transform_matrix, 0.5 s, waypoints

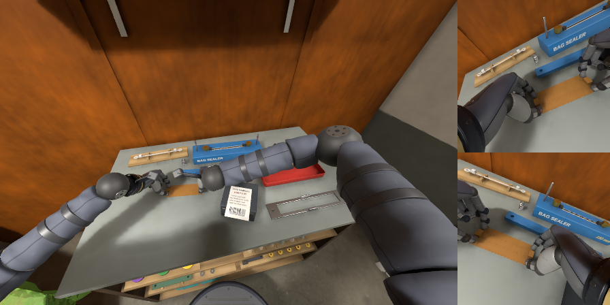R 496 114 17, -3 28 -96, 100 5 -2, 13, tips 15 26 124, 15 66 125, 6 43 65, -10 42 58, -22 41 53. L 485 250 16, 3 -31 -95, -99 -11 1, 13, tips 16 -27 124, 16 -65 125, 6 -44 65, -10 -42 58, -22 -41 53. Base. Head 0 43. Camera 133 0 546, 73 0 -68, 0 -100 0
right matrix: -0.045 0.999 -0.032 0.496 0.959 0.052 0.278 0.114 0.279 -0.018 -0.960 0.017; gripper: 0.013; thumb: 0.015 0.026 0.124; index: 0.015 0.066 0.125; middle: 0.006 0.043 0.065; ring: -0.010 0.042 0.058; little: -0.022 0.041 0.053
left matrix: 0.108 -0.994 0.027 0.485 -0.945 -0.111 -0.308 0.250 0.309 0.007 -0.951 0.016; gripper: 0.013; thumb: 0.016 -0.027 0.124; index: 0.016 -0.065 0.125; middle: 0.006 -0.044 0.065; ring: -0.010 -0.042 0.058; little: -0.022 -0.041 0.053
base: 0.000 0.000 0.000
head: -0.001 0.751

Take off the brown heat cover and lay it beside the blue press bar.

right gripper: 0.015; index: 0.015 0.068 0.125; middle: 0.006 0.043 0.072; ring: -0.010 0.040 0.065; little: -0.022 0.040 0.058
left matrix: 0.108 -0.994 0.028 0.485 -0.945 -0.111 -0.308 0.250 0.309 0.007 -0.951 0.016; gripper: 0.015; thumb: 0.015 -0.026 0.124; index: 0.015 -0.065 0.125; middle: 0.006 -0.043 0.074; ring: -0.010 -0.040 0.066; little: -0.021 -0.039 0.060
head: 0.001 0.751
